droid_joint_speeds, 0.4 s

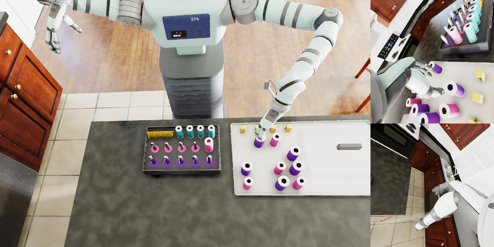R joints 150 100 -93 114 -142 149 -170, 327 -357 466, 0 0 -100, 83 -56 0, 81, tips 13 -10 103, 18 89 104, 3 90 105. L joints 71 84 -68 107 106 -52 17, 503 277 139, 0 0 -100, -80 59 0, 41, tips 12 -13 104, 18 -66 105, 3 -66 105. Torso joints 304. Base. Camera 952 82 1046, -47 -9 -88, -2 100 -10

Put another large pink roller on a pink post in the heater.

[0.00, 0.00, 0.00, 0.00, 0.00, -0.01, 0.00, 0.00, 0.000, 0.000, 0.000, 0.000, 0.000, 0.000, 0.000, 0.000, 0.000, -0.34, 0.17, 0.06, -0.19, 0.28, 0.22, -0.69, 0.49, 0.000, 0.000, 0.000, 0.000, 0.000, 0.000, 0.000, 0.000, 0.000, 0.000, 0.000, 0.000, 0.000]
